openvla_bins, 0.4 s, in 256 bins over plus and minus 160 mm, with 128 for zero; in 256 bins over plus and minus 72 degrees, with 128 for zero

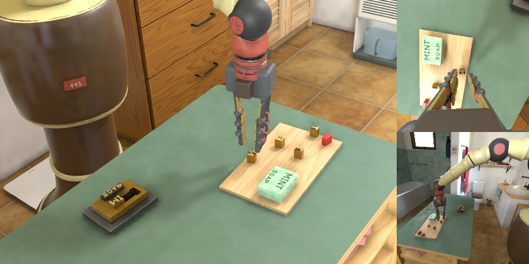R 114 12 1215, 6 81 58, -91 -19 36, 27. Camera 1592, -7 -81 -58

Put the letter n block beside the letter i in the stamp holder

129 128 129 128 128 128 52
